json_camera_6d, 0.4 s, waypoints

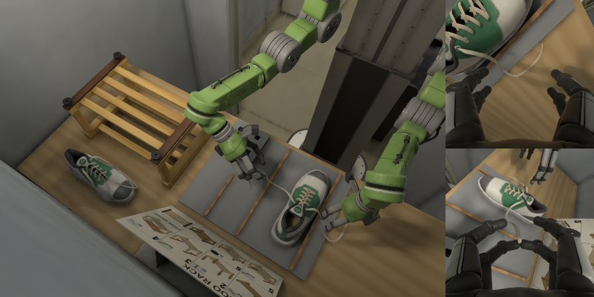R 100 66 923, 62 68 40, -14 59 -79, 42, tips 18 -27 140, 18 31 147, -18 7 132, -18 -7 132. L 356 202 918, 1 47 88, 98 -19 9, 105, tips 18 60 147, 18 -60 147, -18 -61 147, -18 60 147. Base. Camera 1024, -4 -49 -87
{"right": {"position": [0.100, 0.066, 0.923], "rotation": [0.775, -0.431, -0.461, -0.142, 0.593, -0.792], "gripper": 0.042, "thumb": [0.018, -0.027, 0.140], "index": [0.018, 0.031, 0.147], "middle": [-0.018, 0.007, 0.132], "ring": [-0.018, -0.007, 0.132]}, "left": {"position": [0.356, 0.202, 0.918], "rotation": [-0.206, -0.861, 0.466, 0.979, -0.185, 0.090], "gripper": 0.105, "thumb": [0.018, 0.060, 0.147], "index": [0.018, -0.060, 0.147], "middle": [-0.018, -0.061, 0.147], "ring": [-0.018, 0.060, 0.147]}, "base": [0.000, 0.000, 0.000]}

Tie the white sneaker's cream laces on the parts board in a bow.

{"right": {"position": [0.100, 0.066, 0.923], "rotation": [0.775, -0.431, -0.463, -0.143, 0.594, -0.792], "gripper": 0.042, "thumb": [0.018, -0.027, 0.140], "index": [0.018, 0.030, 0.146], "middle": [-0.018, 0.005, 0.130], "ring": [-0.018, -0.005, 0.130]}, "left": {"position": [0.382, 0.211, 0.936], "rotation": [0.442, -0.789, 0.427, 0.896, 0.362, -0.258], "gripper": 0.106, "thumb": [0.018, 0.061, 0.147], "index": [0.018, -0.061, 0.147], "middle": [-0.018, -0.061, 0.147], "ring": [-0.018, 0.060, 0.146]}, "base": [0.000, 0.000, 0.000]}
